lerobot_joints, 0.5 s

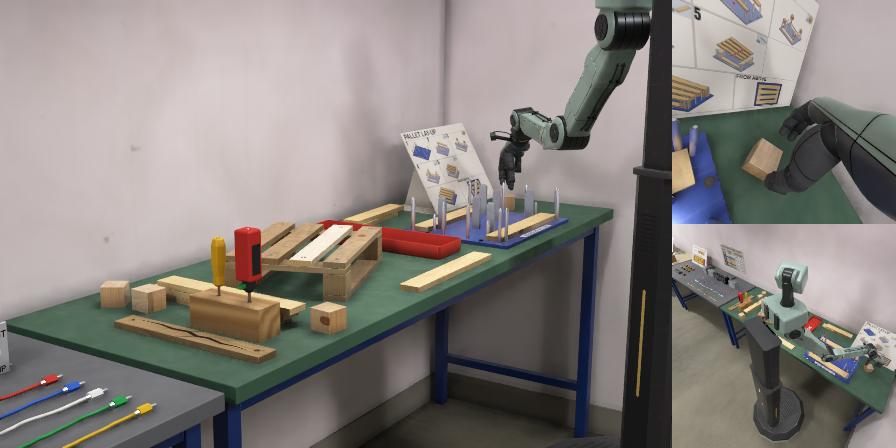R joints 26 37 61 -8 -61 12, 743 -330 944, 0 0 -100, 80 -60 0, 70, tips 19 11 149, 30 100 150, 9 100 150, -13 49 80. Torso joints 755. Base. Camera -1452 2140 1496, 77 -60 -21, -62 -79 0
{"j1.pos": 26.1, "j2.pos": 36.8, "j3.pos": 60.7, "j4.pos": -7.6, "j5.pos": -61.2, "j6.pos": 12.3, "grip.pos": 61, "thumb_x.pos": 19.2, "thumb_y.pos": 11.0, "thumb_z.pos": 149.1, "index_x.pos": 30.4, "index_y.pos": 100.1, "index_z.pos": 150.1, "middle_x.pos": 8.6, "middle_y.pos": 100.3, "middle_z.pos": 149.7, "ring_x.pos": -13.5, "ring_y.pos": 48.7, "ring_z.pos": 79.9, "t1.pos": 754.9, "forward.pos": 0.0, "left.pos": 0.0, "turn_left.pos": 0.0}

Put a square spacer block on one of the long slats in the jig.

{"j1.pos": 26.2, "j2.pos": 37.4, "j3.pos": 50.6, "j4.pos": -8.5, "j5.pos": -51.6, "j6.pos": 13.9, "grip.pos": 61, "thumb_x.pos": 19.3, "thumb_y.pos": 11.2, "thumb_z.pos": 149.1, "index_x.pos": 30.4, "index_y.pos": 100.3, "index_z.pos": 150.1, "middle_x.pos": 8.6, "middle_y.pos": 100.6, "middle_z.pos": 149.7, "ring_x.pos": -13.4, "ring_y.pos": 48.7, "ring_z.pos": 80.0, "t1.pos": 754.9, "forward.pos": 0.0, "left.pos": 0.0, "turn_left.pos": 0.0}
